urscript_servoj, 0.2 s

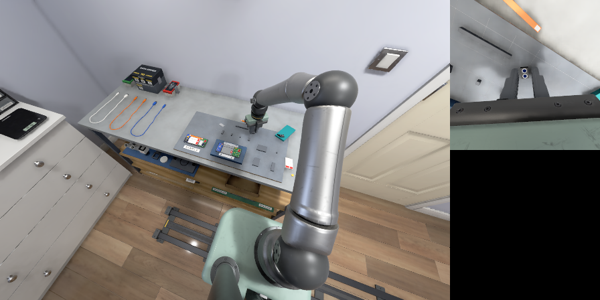R joints -8 49 20 90 -22 44 1, 576 214 25, 0 0 -100, 60 -80 0, 21. Torso joints 489. Base. Camera -2 174 706, 50 18 -85, 34 -94 0
servoj([-0.1352, 0.8616, 0.3564, 1.5730, -0.3868, 0.7734, 0.0137])
rq_move(207)
set_torso([0.489])
set_base([0.000, 0.000, 0.0000])

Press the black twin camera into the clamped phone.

servoj([-0.1355, 0.8625, 0.3560, 1.5733, -0.3874, 0.7718, 0.0141])
